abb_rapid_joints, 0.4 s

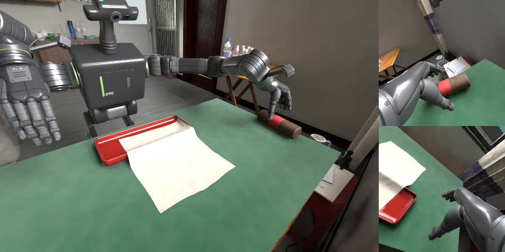R joints 134 67 -79 125 -95 92 -123, 485 -256 142, 0 0 -100, 100 1 0, 96, tips 15 -12 123, 21 106 124, 4 106 126, -13 107 122, -28 104 102. L joints 114 40 -79 69 39 -105 106, 715 417 85, 27 11 -96, -7 -99 -13, 92, tips 15 7 125, 21 -100 126, 4 -100 125, -13 -101 122, -28 -100 105. Torso joints 80. Base. Camera 961 -208 368, -67 53 -53, 60 80 3
T_ROB_R: MoveAbsJ [134.4,67.0,-79.1,125.1,-94.6,91.6,-122.5], vmax, fine, tool0;
T_ROB_R: g_MoveTo 96.0;
T_ROB_R: Set_thumb [15.2,-12.4,123.0];
T_ROB_R: Set_index [21.1,105.7,124.2];
T_ROB_R: Set_middle [4.0,105.9,125.7];
T_ROB_R: Set_ring [-12.5,106.7,121.6];
T_ROB_R: Set_little [-28.1,104.4,102.2];
T_ROB_L: MoveAbsJ [114.4,39.9,-78.8,68.7,39.3,-105.3,105.9], vmax, fine, tool0;
T_ROB_L: g_MoveTo 92.1;
T_ROB_L: Set_thumb [14.8,6.8,124.6];
T_ROB_L: Set_index [21.1,-100.4,125.8];
T_ROB_L: Set_middle [4.0,-100.3,125.3];
T_ROB_L: Set_ring [-12.6,-101.0,122.0];
T_ROB_L: Set_little [-27.9,-99.7,104.8];
Set_torso [80.3];
Set_base [0.0,0.0,0.0];

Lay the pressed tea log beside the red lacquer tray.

T_ROB_R: MoveAbsJ [134.3,67.0,-79.2,125.1,-94.7,91.6,-122.5], vmax, fine, tool0;
T_ROB_R: Set_thumb [14.9,-12.0,123.1];
T_ROB_L: MoveAbsJ [111.1,44.6,-78.1,73.0,38.9,-102.5,106.0], vmax, fine, tool0;
T_ROB_L: g_MoveTo 92.2;
T_ROB_L: Set_thumb [14.6,6.9,124.8];
T_ROB_L: Set_index [21.0,-100.3,125.8];
T_ROB_L: Set_middle [4.0,-100.2,125.3];
T_ROB_L: Set_ring [-12.5,-101.2,122.0];
T_ROB_L: Set_little [-27.8,-100.0,104.7];
Set_base [0.0,-0.1,0.0];
